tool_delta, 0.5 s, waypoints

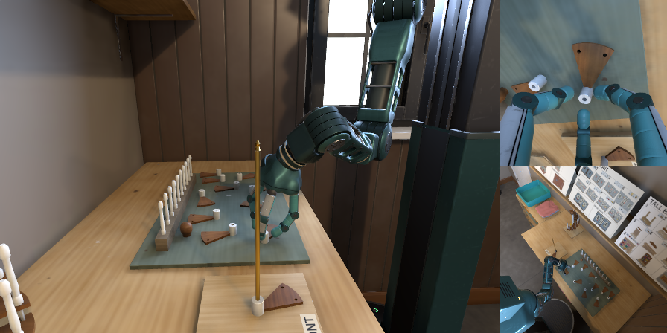R 29 297 543, -25 97 -5, 65 13 -75, 31, tips 0 -24 152, 21 12 153, -21 12 153. Base. Camera 337, 0 28 96, 100 1 0

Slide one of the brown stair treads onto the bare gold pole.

R502501508500500500490t500505500i495497500m505497500 B500500500
